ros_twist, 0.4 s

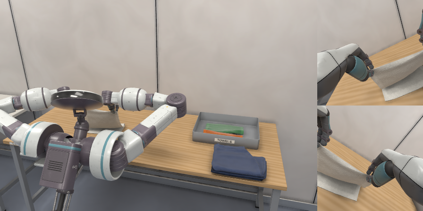R 714 82 998, 33 10 -94, 94 10 33, 2, tips 22 48 152, 30 70 154, 6 70 154. L 708 308 1005, 35 -4 -94, -93 -10 -34, 0, tips 23 -49 151, 30 -70 154, 6 -70 154. Base. Camera -904 -743 1799, 88 27 -40, 28 -96 -2

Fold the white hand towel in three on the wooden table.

right_twist: {linear: {x: -0.004, y: 0.000, z: -0.011}, angular: {x: 0.00, y: 0.00, z: 0.00}}
right_gripper: {position: 0.000}
right_thumb: {thumb_x: 0.000, thumb_y: 0.000, thumb_z: 0.000}
right_index: {index_x: 0.000, index_y: 0.000, index_z: 0.000}
right_middle: {middle_x: 0.000, middle_y: 0.000, middle_z: 0.000}
left_twist: {linear: {x: -0.006, y: 0.000, z: -0.011}, angular: {x: 0.00, y: 0.00, z: 0.00}}
left_gripper: {position: 0.000}
left_thumb: {thumb_x: 0.000, thumb_y: 0.000, thumb_z: 0.000}
left_index: {index_x: 0.000, index_y: 0.000, index_z: 0.000}
left_middle: {middle_x: 0.000, middle_y: 0.000, middle_z: 0.000}
cmd_vel: {linear: {x: 0.000, y: 0.000}, angular: {z: 0.000}}
